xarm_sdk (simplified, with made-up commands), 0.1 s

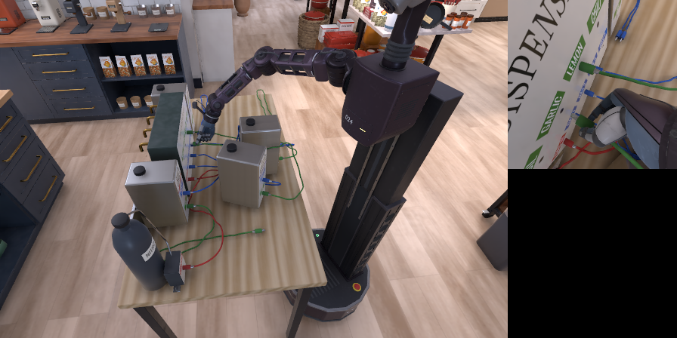R 515 -475 1039, 68 48 -55, -20 -61 -77, 6, tips 16 25 104, 13 50 105, 5 38 52, -8 36 47, -18 35 43. Base. Camera 715 477 1830, -31 -63 -71, -89 45 0
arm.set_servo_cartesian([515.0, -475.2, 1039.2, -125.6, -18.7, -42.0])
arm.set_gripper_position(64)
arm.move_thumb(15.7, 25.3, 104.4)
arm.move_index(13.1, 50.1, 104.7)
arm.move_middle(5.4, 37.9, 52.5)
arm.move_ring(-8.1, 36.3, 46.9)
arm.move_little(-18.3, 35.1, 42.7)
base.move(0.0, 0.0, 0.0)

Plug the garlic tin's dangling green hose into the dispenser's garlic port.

arm.set_servo_cartesian([521.1, -478.8, 1034.2, -126.1, -18.5, -42.2])
arm.set_gripper_position(0)
arm.move_thumb(14.8, 38.2, 100.4)
arm.move_index(15.2, 37.0, 99.7)
arm.move_middle(5.4, 37.5, 52.8)
arm.move_ring(-8.2, 35.6, 46.7)
arm.move_little(-18.1, 35.1, 43.0)
base.move(-0.2, 0.1, 0.0)
